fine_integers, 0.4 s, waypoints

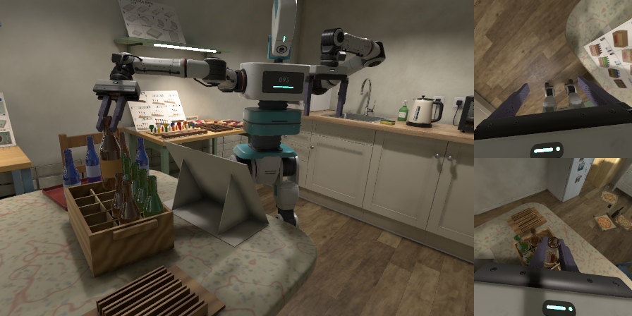R 478 -707 1090, 69 -19 -70, -26 -97 0, 28. L 439 37 1129, 0 0 -100, 0 -100 0, 128. Base. Camera 1362 -559 1250, -92 27 -28, 27 96 4
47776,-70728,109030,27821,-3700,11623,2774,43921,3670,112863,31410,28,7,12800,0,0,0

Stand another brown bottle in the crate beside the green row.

47711,-70714,99317,27860,-3725,11569,2,43909,3683,112869,31409,28,8,12800,13,-1,0
